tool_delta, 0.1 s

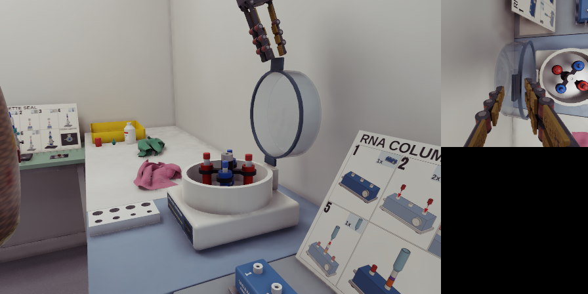R 137 -57 800, 34 94 -4, -85 29 -44, 36. Base. Camera 1204, 0 24 97, 100 1 0

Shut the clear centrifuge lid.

R500503512500500500488 B500500500
